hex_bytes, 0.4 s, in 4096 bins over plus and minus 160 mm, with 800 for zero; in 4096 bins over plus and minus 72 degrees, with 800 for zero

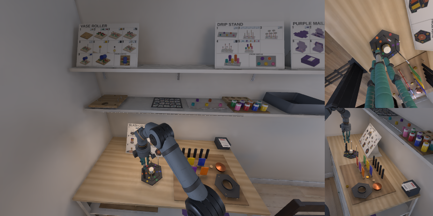R -129 752 519, -1 100 1, -12 -1 99, 32. Base. Camera 918, 0 46 89, 100 0 0

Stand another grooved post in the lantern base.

3E79557797F8801856A75800800800
